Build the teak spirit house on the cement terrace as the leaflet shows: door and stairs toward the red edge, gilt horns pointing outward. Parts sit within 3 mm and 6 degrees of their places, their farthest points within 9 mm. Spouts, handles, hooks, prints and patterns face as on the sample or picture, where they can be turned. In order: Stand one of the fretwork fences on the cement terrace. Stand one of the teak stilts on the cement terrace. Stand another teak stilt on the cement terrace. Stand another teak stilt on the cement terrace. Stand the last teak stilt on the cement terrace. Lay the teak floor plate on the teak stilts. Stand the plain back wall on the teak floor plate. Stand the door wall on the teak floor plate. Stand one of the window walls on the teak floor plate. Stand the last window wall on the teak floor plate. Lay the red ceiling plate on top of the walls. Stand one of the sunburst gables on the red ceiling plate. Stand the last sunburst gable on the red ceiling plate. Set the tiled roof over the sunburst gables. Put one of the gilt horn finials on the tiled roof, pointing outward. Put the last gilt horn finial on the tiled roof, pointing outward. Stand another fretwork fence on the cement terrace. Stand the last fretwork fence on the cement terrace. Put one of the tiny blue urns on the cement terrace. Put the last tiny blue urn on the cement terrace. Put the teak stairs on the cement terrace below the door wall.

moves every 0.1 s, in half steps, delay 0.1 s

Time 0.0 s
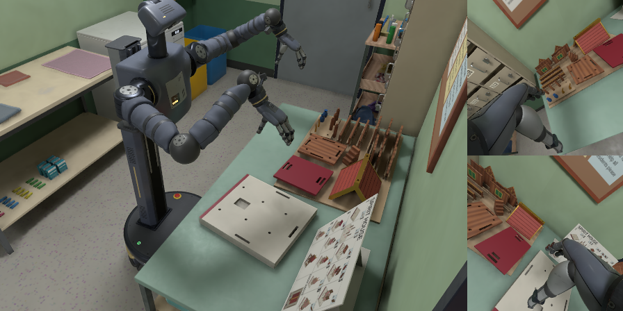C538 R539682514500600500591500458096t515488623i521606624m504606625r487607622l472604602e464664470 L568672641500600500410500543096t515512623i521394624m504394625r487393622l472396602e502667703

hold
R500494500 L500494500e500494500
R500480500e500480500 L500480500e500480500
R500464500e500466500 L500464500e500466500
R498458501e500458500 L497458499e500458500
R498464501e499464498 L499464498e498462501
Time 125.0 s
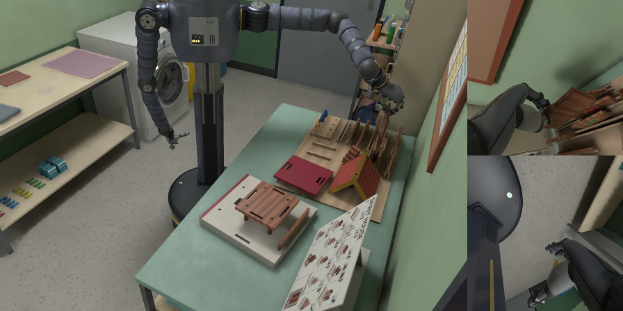C538 R428814692567539563435571526096t515488623i521606624m504606625r487607622l472604602e401698644 L656683556517594530406506534003t515462624i524444626m506443625r490458556l478458551e610619628

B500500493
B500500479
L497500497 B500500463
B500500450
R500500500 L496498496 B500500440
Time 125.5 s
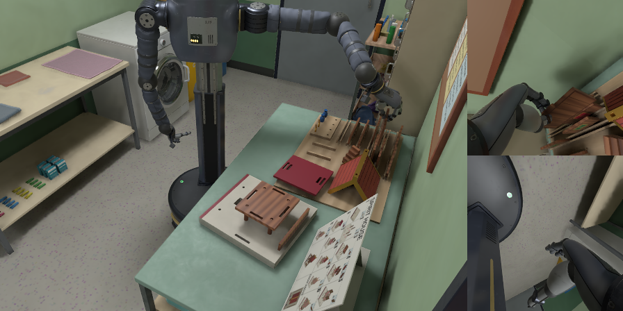C538 R431814695571539559436571530096t515488623i521606624m504606625r487607622l472604602e400698649 L651683546518594529408506540003t515462624i524444626m506443625r490458556l478458551e609619620

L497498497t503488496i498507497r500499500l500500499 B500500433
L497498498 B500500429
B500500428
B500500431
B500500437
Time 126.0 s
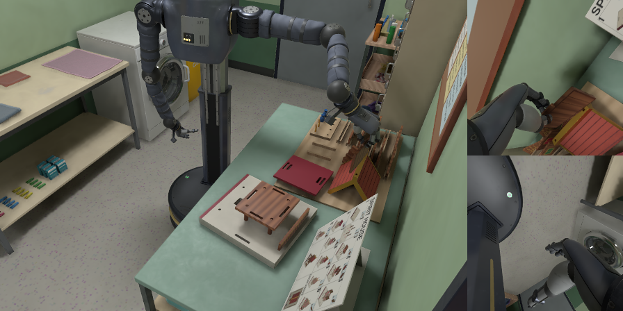C538 R444814704584539537447571546096t515488623i521606624m504606625r487607622l472604602e401698667 L613683500526594523423506563003t515462624i524444625m506443625r490457556l478458551e596620586

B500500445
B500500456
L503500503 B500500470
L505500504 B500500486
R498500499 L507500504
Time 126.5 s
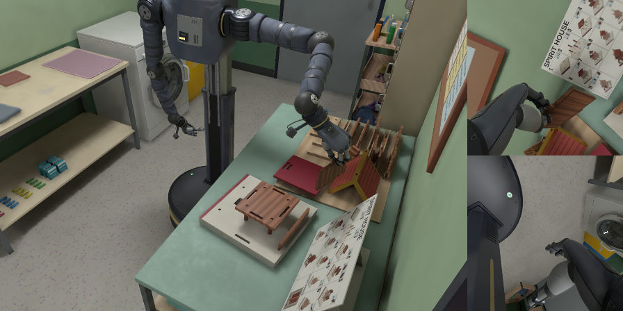C538 R453814708589539522456571555096t515488623i521606624m504606625r487607622l472604602e405698680 L585683478530594518435506576003t515462624i524444625m506443625r490457556l478458551e580620564

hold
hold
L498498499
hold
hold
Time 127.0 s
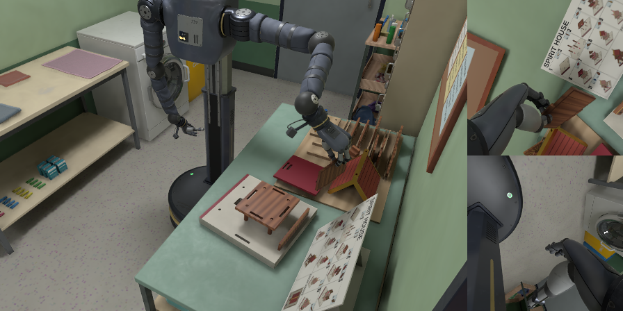C538 R453814708589539522456571555096t515488623i521606624m504606625r487607622l472604602e405698680 L586683479529594518435506576003t515462624i524444625m506443625r490457556l478458551e580619564

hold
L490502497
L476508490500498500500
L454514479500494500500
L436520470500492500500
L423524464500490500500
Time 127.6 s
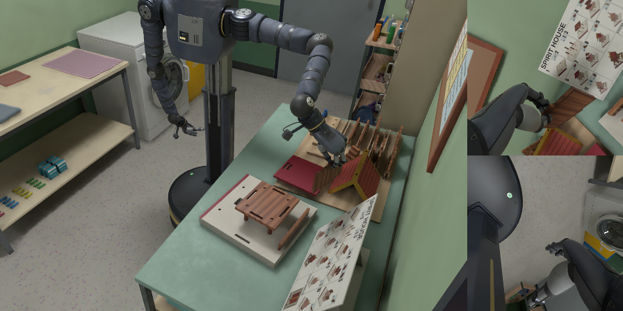C538 R453814708589539522456571555096t515488623i521606624m504606625r487607622l472604602e405698680 L581685476529594519433506574003t515462624i524444625m506443625r490457556l478458551e577620560

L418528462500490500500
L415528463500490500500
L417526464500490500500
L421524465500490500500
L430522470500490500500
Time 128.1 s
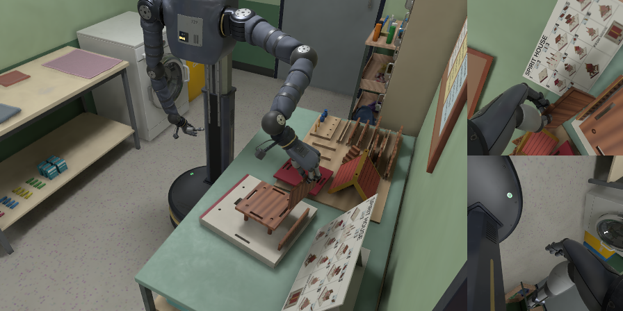C538 R453814708589539522456571555096t515488623i521606624m504606625r487607622l472604602e405698680 L559692466527594521426506568003t515462624i524444625m506443625r490457556l478458551e560626544

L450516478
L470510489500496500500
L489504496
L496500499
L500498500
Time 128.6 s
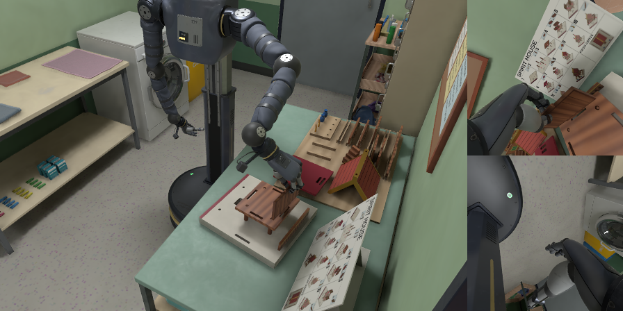C538 R453814708589539522456571555096t515488623i521606624m504606625r487607622l472604602e405698680 L547696461526594523423505563003t515462624i524444625m506443625r490457556l478458551e547629537

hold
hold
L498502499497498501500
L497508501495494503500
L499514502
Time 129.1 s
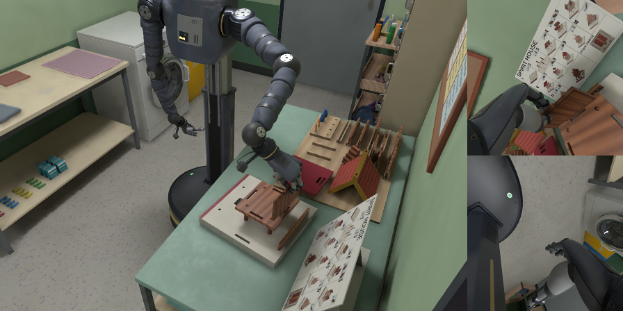C538 R453814708589539522456571555096t515488623i521606624m504606625r487607622l472604602e405698680 L546696461525594522422506562003t515462624i524444625m506443625r490457556l478458551e547629537

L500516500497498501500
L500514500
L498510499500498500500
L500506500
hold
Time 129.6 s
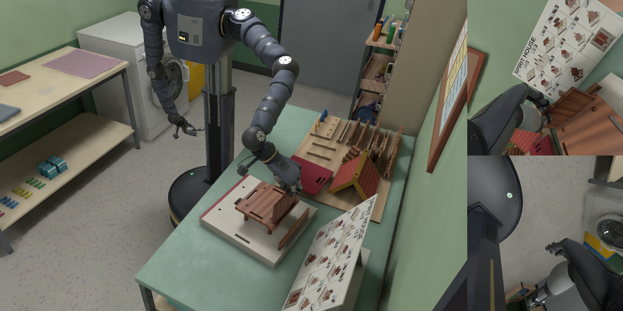C538 R453814708589539522456571555096t515488623i521606624m504606625r487607622l472604602e405698680 L546700461524595522420506560003t515462624i524444625m506443625r490457556l478458551e546631537

hold
L500506500
L499510502
L499512502498500499500
L500514500
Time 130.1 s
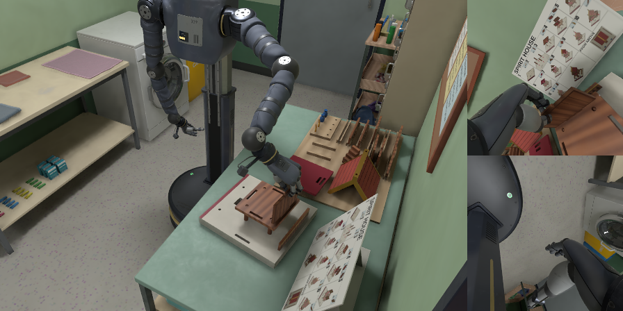C538 R453814708589539522456571555096t515488623i521606624m504606625r487607622l472604602e405698680 L546701461524595521420506560003t514462624i524444625m506443624r490457556l478458551e546631537

hold
L498512499
L498510499
hold
Lt503486496i499508498m500506498
Lt503483494i498509497m500507497
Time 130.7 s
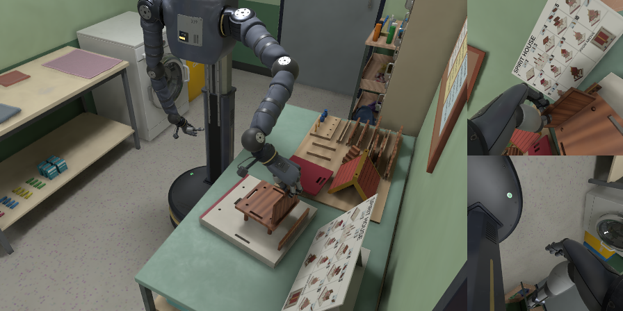C538 R453814708589539522456571555096t515488623i521606624m504606625r487607622l472604602e405698680 L546701461524595520420507560003t514462624i524444625m506443624r490457556l478458551e546632537

hold
L500512500i498509496
L500516500
hold
L500514500
hold
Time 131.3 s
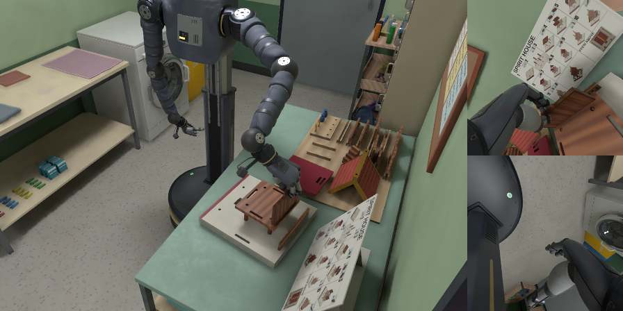C538 R453814708589539522456571555096t515488623i521606624m504606625r487607622l472604602e405698680 L546702461524595520420507560003t514462624i524445625m507443624r490457556l478458551e546632537

hold
L503512499
hold
L503512499t504482494
hold
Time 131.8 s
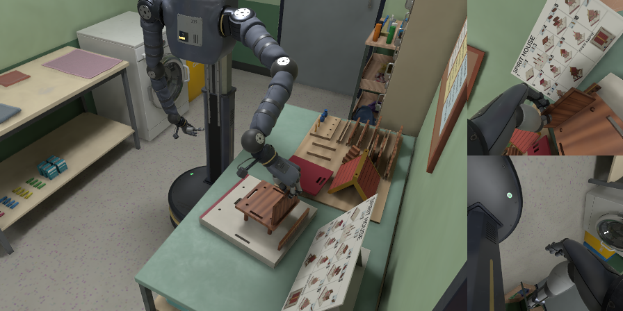C538 R453814708589539522456571555096t515488623i521606624m504606625r487607622l472604602e405698680 L546702461524595520420507560002t514462624i524445625m507443624r490457556l478458551e545632537

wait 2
L502510501t502491497i499505498m499504498
L500506500t500501500i500501500m500501500
L500504500500500500500t500502500i500499500m500499500
L500500500t500502500i500497500m500497500
L502488501t500503500i500496500m500496500
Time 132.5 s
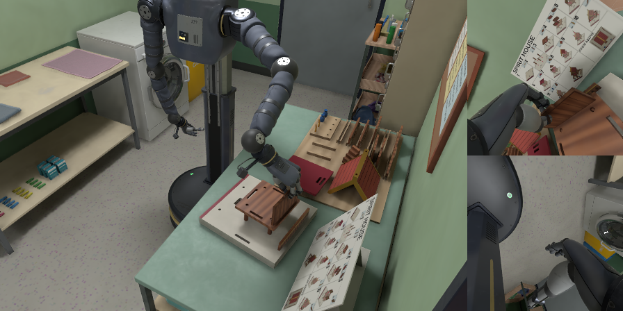C538 R453814708589539522456571555096t515488623i521606624m504606625r487607622l472604602e405698680 L546702461524595520420507560005t514464625i524444625m507442625r490457556l478458551e546632537

L501474503t501506500i500494500m500494500r500501502l500501501
L505452504m500497501r500500504l501502505
L513440504497504501500r500501504l501501504
L535464509494512506500r500503504l501502504
L556500515490520512500r500503504l500501504
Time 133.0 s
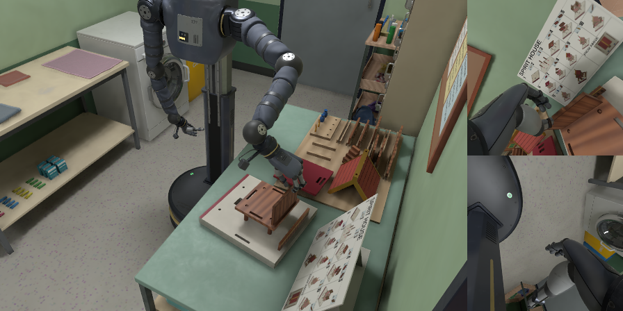C538 R453814708589539522456571555096t515488623i521606624m504606625r487607622l472604602e405698680 L548693461524595519421507561018t515470625i524437625m507437625r490458560l478460554e550628538

L569524520489524515500r500501505
L573532523486526517500l500499503
L573532523487524515500r500500502l501500502
L567528521490520512500r500500501
L548522515493514508500
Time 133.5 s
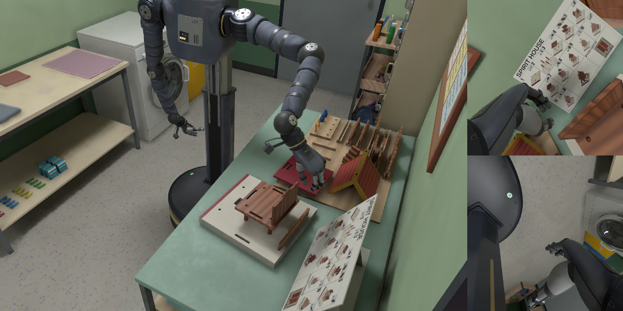C538 R453814708589539522455571555096t515488623i521606624m504606625r487607622l472604602e405698680 L565698466514599505435506576018t515470625i524437625m507437625r490460565l478461559e571625553

L531514510496508505500
L513506504
L504502499
L500500500500500500500
hold
